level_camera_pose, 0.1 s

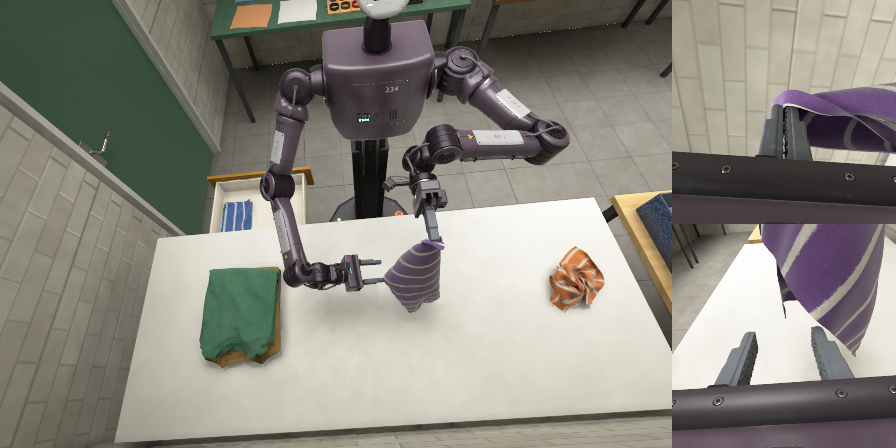R 57 1021 335, 94 31 14, 15 0 -99, 51. L 168 682 302, 6 6 -100, -1 100 6, 2. Base. Camera 2014, -8 89 45, 100 9 0
R514755334594531514515500401051 L542670326506506400499600506002 B500500500

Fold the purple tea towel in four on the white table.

R516756334594530514515500401051 L542670326506506400499600506001
